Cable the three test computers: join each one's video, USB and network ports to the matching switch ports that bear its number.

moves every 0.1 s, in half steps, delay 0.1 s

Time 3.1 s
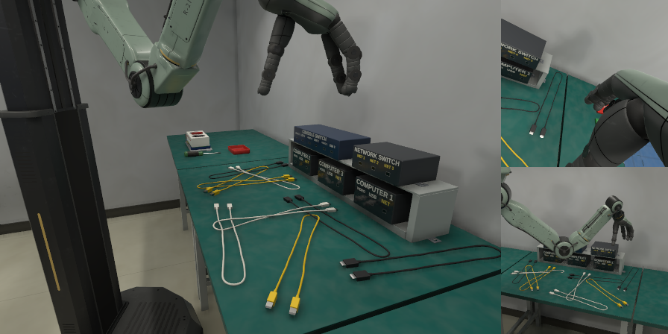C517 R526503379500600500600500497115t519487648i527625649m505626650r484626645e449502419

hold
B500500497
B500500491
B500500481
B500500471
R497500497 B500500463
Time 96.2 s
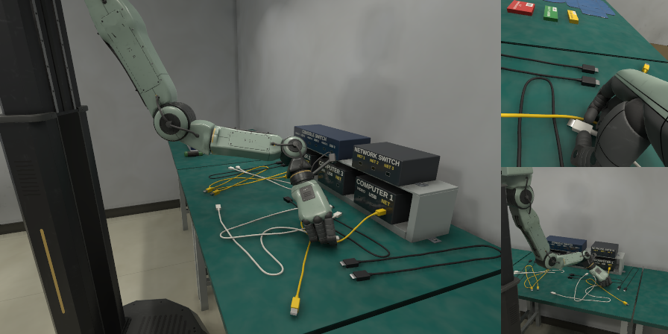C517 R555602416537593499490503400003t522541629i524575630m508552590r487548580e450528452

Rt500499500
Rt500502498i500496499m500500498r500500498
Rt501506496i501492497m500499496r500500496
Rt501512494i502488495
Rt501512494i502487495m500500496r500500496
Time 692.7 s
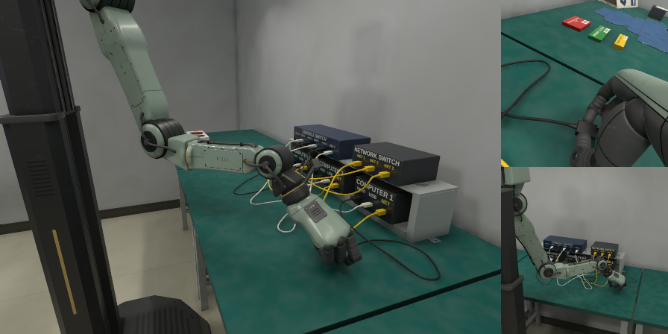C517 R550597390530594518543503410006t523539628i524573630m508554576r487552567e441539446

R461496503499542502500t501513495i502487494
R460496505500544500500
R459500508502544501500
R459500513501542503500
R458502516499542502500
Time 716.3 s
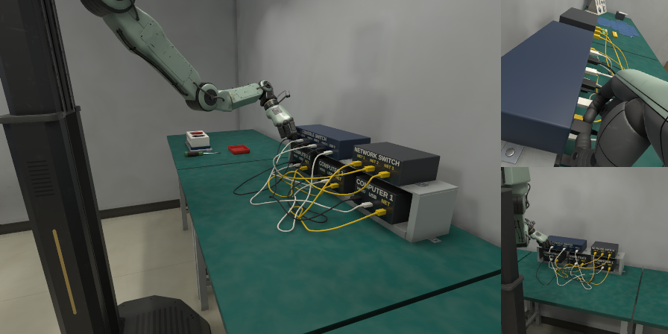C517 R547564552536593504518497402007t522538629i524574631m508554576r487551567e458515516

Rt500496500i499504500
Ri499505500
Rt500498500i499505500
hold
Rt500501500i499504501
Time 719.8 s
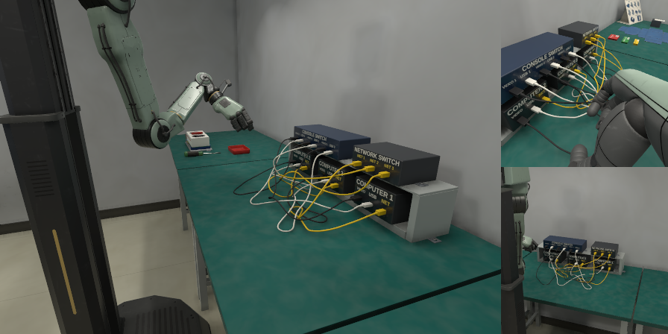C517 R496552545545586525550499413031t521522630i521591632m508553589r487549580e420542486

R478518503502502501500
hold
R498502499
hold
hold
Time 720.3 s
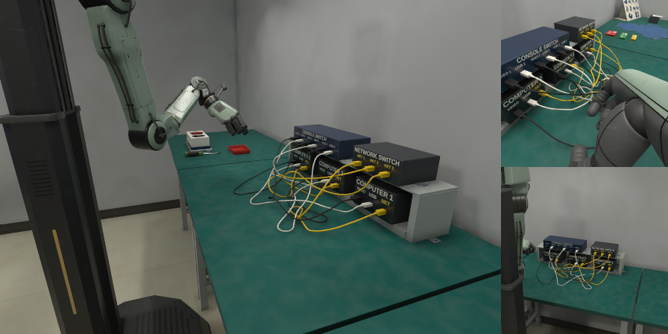C517 R492555545545586525549500413031t521522630i521591632m508553589r487549580e418543483

hold
hold
hold
hold
hold
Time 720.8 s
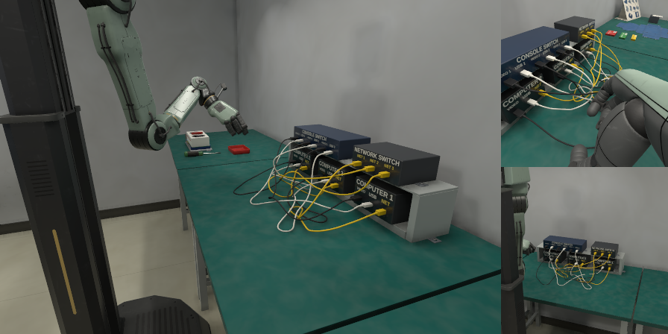C517 R492555545545586525549500413031t521522630i521591632m508553589r487549580e418543483

done
